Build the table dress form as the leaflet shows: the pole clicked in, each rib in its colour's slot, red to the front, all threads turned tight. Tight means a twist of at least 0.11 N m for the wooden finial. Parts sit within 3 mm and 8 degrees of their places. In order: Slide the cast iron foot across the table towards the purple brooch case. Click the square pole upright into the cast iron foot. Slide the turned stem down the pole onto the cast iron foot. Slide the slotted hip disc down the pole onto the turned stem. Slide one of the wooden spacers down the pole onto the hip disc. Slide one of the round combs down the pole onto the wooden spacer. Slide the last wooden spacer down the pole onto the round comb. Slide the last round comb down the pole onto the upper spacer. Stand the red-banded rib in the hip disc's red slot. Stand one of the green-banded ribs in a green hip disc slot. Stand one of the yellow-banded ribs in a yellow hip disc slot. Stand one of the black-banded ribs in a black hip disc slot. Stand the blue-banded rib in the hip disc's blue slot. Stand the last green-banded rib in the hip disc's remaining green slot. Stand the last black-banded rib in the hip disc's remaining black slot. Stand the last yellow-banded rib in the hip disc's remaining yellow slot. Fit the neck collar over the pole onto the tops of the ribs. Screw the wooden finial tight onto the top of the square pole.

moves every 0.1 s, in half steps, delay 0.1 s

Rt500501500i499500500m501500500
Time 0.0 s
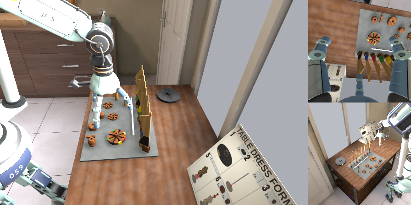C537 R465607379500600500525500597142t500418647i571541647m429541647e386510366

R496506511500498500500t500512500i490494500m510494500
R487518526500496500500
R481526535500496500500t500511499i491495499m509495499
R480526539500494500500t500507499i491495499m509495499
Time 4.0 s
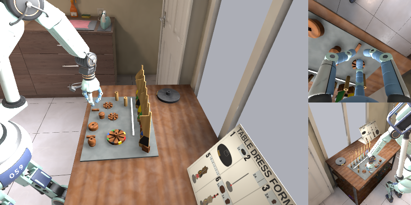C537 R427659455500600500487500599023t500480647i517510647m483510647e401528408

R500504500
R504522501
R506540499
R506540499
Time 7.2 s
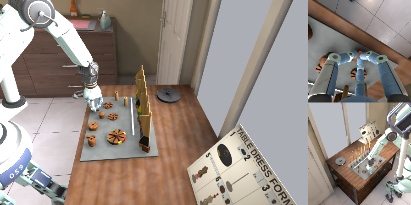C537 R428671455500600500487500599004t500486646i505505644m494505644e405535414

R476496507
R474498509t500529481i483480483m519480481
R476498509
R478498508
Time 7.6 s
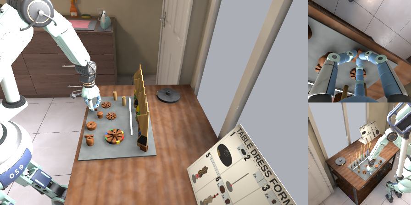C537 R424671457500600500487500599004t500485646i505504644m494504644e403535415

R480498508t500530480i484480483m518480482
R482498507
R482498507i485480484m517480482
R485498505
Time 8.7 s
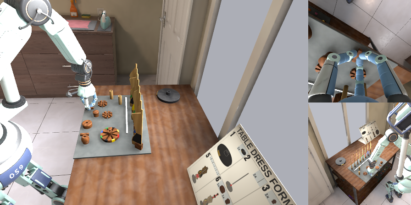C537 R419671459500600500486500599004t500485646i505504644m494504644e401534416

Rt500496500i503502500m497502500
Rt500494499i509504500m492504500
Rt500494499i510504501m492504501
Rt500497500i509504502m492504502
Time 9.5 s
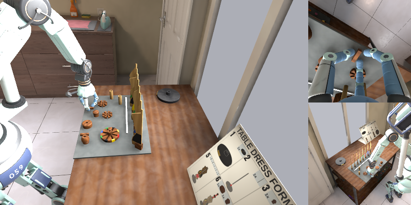C537 R419671459500600500487500599026t500478647i518510647m483510647e401534416

Rm499500500
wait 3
R500464500
R502430500500504500500
R512428500500520500500
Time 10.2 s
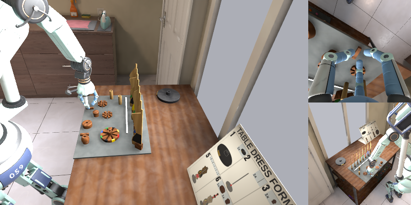C537 R419663459500600500488500599026t500478647i518510647m482510647e399530413

R526438503500538500500
R537452507500550500500
R542458506500560500500
R544460505500564500500
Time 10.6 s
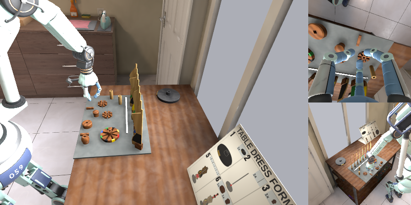C537 R425653460500600500517500598026t500478647i518510647m482510647e397526408

R544460507500564500500
R544462507500562500500
R544462507500564500500
R544460507500564500500
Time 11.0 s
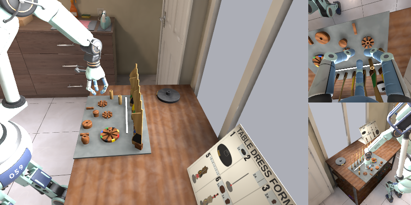C537 R436643461500600500567500575026t500478647i518510647m482510647e399525405

R544460505500564500500
R544462505500562500500
R544462507500564500500
R542462506500562500500
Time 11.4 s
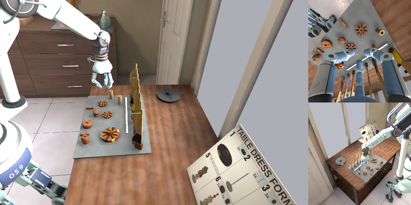C537 R445634462500600500594500534026t500478647i518510647m482510647e401526404

R542462504500562500500
R544460505500564500500
R544462507500562500500
R544460507500564500500
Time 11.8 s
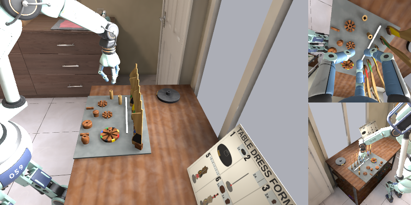C537 R455625464500600500599500487026t500478647i518510647m482510647e403527403

R540464506500560500500
R524478503500538498500
hold
R502498500
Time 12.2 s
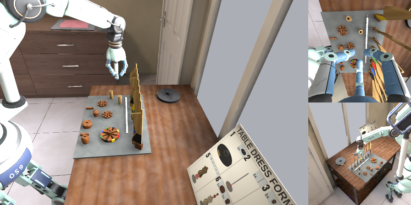C537 R460620464500600500591500459026t500478647i518510647m482510647e405529404

hold
hold
hold
R500490500e502490502
R502472500e502470502
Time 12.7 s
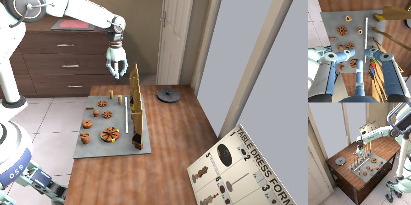C537 R460620464500600500591500459026t500478647i518510647m482510647e405528404

R504456499e502454502
R505452497498500500500e500448502
R500454498e501448504
R498460502e501448504
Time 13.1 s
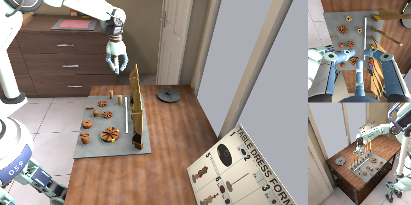C537 R461610464501600500591499459026t500478647i518510647m482510647e405517404

R496480501e503458505
R496498501502500502500
hold
hold
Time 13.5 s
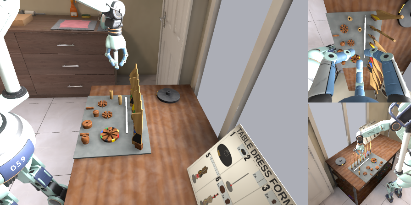C537 R461607464500600500591500459026t500478647i518510647m482510647e405512405

hold
hold
R505500497
R501500496 B500501501
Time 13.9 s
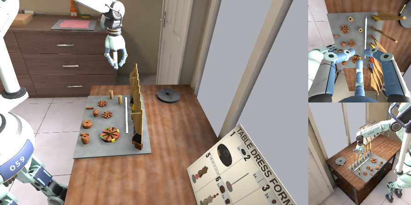C537 R460606464500600500591500459026t500478647i518510647m482510647e405512405

R499498494 B500503501
R500498490 B500504502
R503500486500502500500 B500505503
R502500482 B501507504
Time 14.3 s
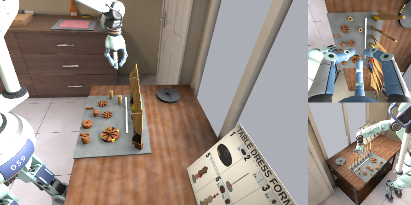C537 R460606464500600500591500459026t500478647i518510647m482510647e405511405

R500500478500502500500 B501508504
R503500476 B500509505
R503500472500502500500 B500510506
R502500470498504500500 B500511506
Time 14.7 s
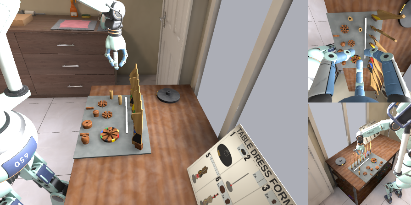C537 R460606464500600500591500459026t500478647i518510647m482510647e405509407

R503498466 B500513506
R501500464500502500500 B501514507
R501500464500504500500 B501514508
R504498460 B500514508
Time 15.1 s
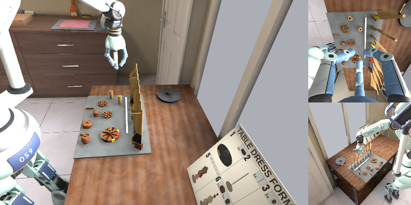C537 R460606464500600500591500459026t500478647i518510647m482510647e405507408

R503500456500502500500 B500516508
R502500458500504500500 B501516509
R504500460 B501516509
R505500456500504502500 B500516509
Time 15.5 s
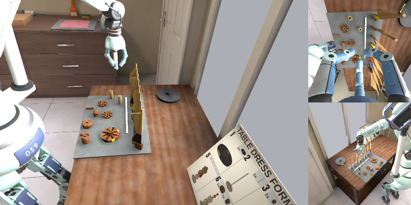C537 R460606464500600500591500459026t500478647i518510647m482510647e404503411

R501500451498504502500 B500517509
R501498455498504500500 B500517509
R502500458500504500500 B501516509
R503500456500504500500 B501516509
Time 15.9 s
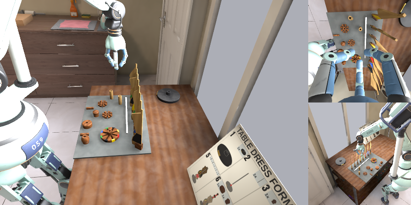C537 R460606464500600500591500459026t500478647i518510647m482510647e403501414

R503498456 B501516509
R502500460498504500500 B500516508
R501500464 B500514507
R503500464500502500500 B500513507
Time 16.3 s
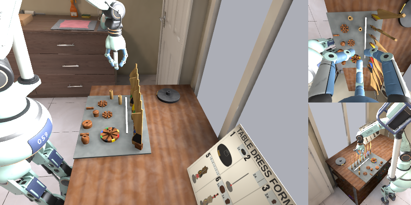C537 R460606464500600500591500459026t500478647i518510647m482510647e402499417

R503500464500502500500 B501513507
R503500466500504500500 B501512507
R502500472 B500511506
R501498474 B500510505
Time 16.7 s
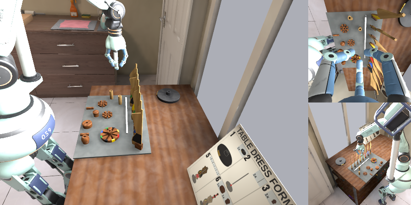C537 R460606463500600500591500459026t500478647i518510647m482510647e401498419

R500498478500502500500 B500509505
R502500480 B500507504
R501502484 B500506503
R500500488 B501504502
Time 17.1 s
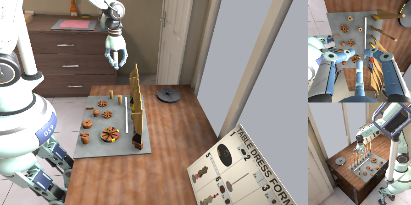C537 R460606464500600500591500459026t500478647i518510647m482510647e400497421

R502500492 B500503502
R501500494
hold
R498498498500502500500 B500501500
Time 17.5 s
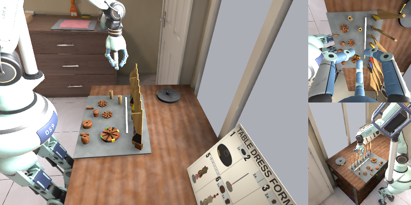C537 R460606464500600500591500460026t500478647i518510647m482510647e400497422

R501500494 B501502501
R502500492 B501503502
R502500490 B500504502
R500500490 B500504502
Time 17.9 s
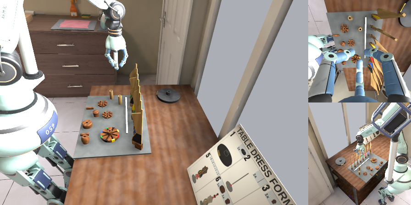C537 R460606463500600500591500459026t500478647i518510647m482510647e400497422

R498500487498502500500 B500505503
R501500484 B500506503
R503500482500502500500 B500507504
R502500480 B500508504
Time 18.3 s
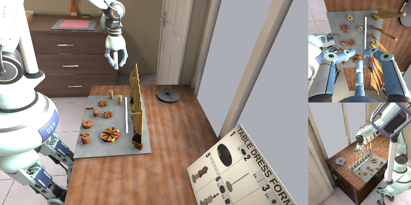C537 R460606463500600500591500459026t500478647i518510647m482510647e400496423

R500500478 B500508504
R501500476500502500500 B501508505
R501500474 B501509505
R503500474500502500500 B500510505
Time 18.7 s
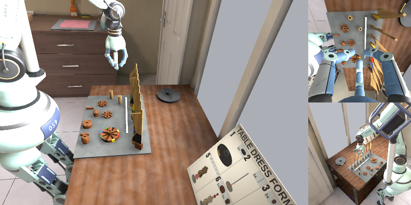C537 R460606463500600500591500459026t500478647i518510647m482510647e399495425

R501500474 B500510505
R499500473498502500500 B500510506
R502500472500504500500 B500511506
R503500472 B501511506
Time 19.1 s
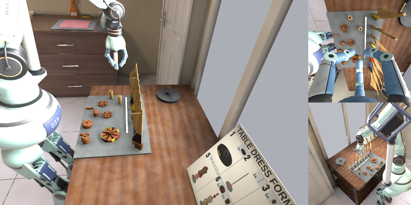C537 R460606463500600500591500459026t500478647i518510647m482510647e397495428

R503500472500502500500 B501511506
R502500472498502500500 B500510506
R502500472498502500500 B500510505
R500500471500502500500 B500510505
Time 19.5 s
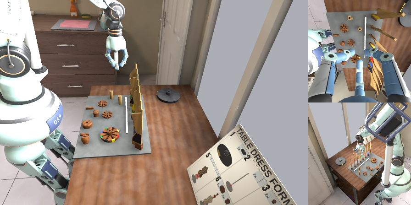C537 R460606463500600500591500459026t500478647i518510647m482510647e396494431

R501500474500502500500 B500510505
R503500474500502500500 B501510505
R501500474 B501510505
R502500478498502500500 B500509505
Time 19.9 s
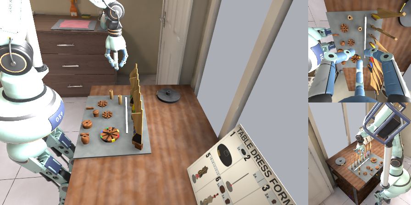C537 R460606463500600501591500459026t500478647i518510647m482510647e396494433

R502500478 B500508505
R500500480500502500500 B500507504
R500500482 B500506503
R501500484500502500500 B500506503
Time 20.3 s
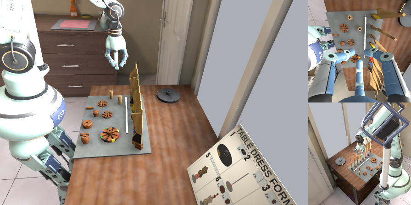C537 R460606463500600500591500459026t500478647i518510647m482510647e394493436

R501500486 B500505503
R500500488 B500504503
R502500490 B501504502
R501500494
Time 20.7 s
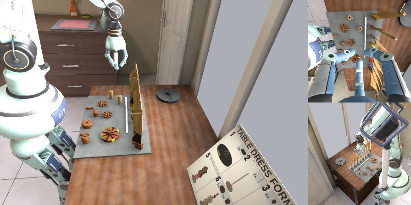C537 R460606463500600500591500459026t500478647i518510647m482510647e394493437

R500500498 B500502501
hold
hold
hold
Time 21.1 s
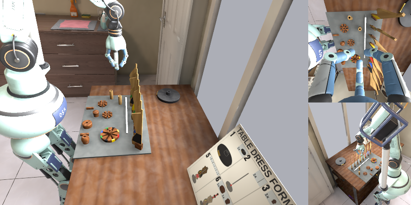C537 R460606463500600500591500459026t500478647i518510647m482510647e394493438

R502500498
hold
hold
hold
